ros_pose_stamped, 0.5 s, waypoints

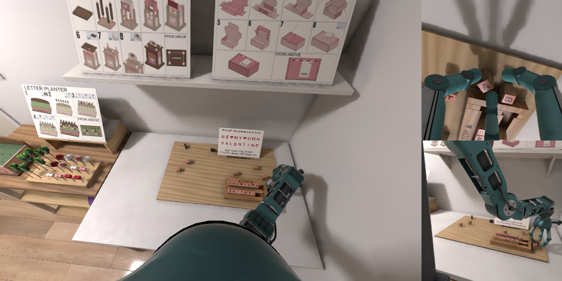R 497 -302 43, 0 0 -100, -97 24 0, 34, tips 0 -25 153, 22 13 152, -22 13 152. Base. Camera 107 7 844, 64 6 -76, 9 -100 0
pose: {position: {x: 0.4966, y: -0.3019, z: 0.0435}, orientation: {x: 0.615, y: -0.789, z: 0.000, w: 0.000}}
gripper: {position: 0.0342}
thumb: {thumb_x: 0.0000, thumb_y: -0.0255, thumb_z: 0.1526}
index: {index_x: 0.0218, index_y: 0.0126, index_z: 0.1524}
middle: {middle_x: -0.0222, middle_y: 0.0128, middle_z: 0.1523}
base: {forward: 0.0000, left: 0.0000, turn_left: 0.000}

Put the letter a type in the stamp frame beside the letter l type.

pose: {position: {x: 0.4969, y: -0.3020, z: 0.0439}, orientation: {x: 0.615, y: -0.789, z: 0.001, w: 0.000}}
gripper: {position: 0.0278}
thumb: {thumb_x: 0.0000, thumb_y: -0.0186, thumb_z: 0.1528}
index: {index_x: 0.0219, index_y: 0.0125, index_z: 0.1524}
middle: {middle_x: -0.0192, middle_y: 0.0108, middle_z: 0.1533}
base: {forward: 0.0003, left: 0.0000, turn_left: 0.000}
